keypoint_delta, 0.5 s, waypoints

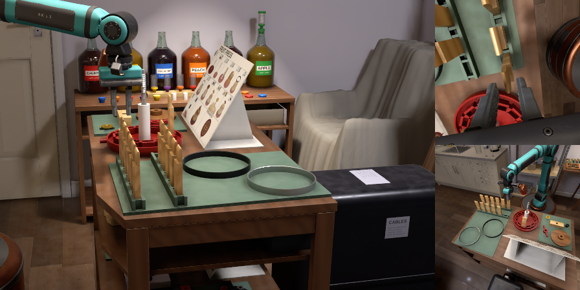R -257 426 1661, 0 100 0, -97 0 -26, 26. Camera 594, 0 30 95, 100 -1 0

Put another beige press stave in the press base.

R501535499500499500500499499
